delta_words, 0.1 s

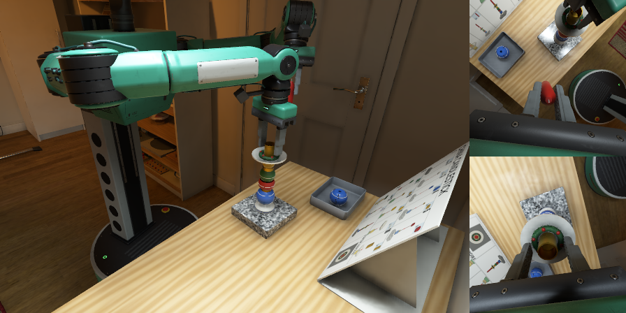R 98 309 631, 0 100 0, -58 0 81, 50. L 169 206 795, -5 95 -31, -99 0 17, 20. Base. Camera 541, 1 48 88, 100 -2 0

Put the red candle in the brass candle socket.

R right 0 ccw 27 L right 0 close 3 B500500500
